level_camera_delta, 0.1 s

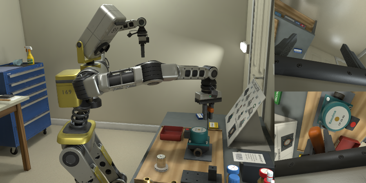R 309 439 1162, 0 100 0, -96 0 -27, 17. L 28 211 1773, 0 100 0, 0 0 100, 110. Base. Camera 615, -1 25 97, 100 4 0

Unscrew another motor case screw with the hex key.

R501502500500544500483 B500500500
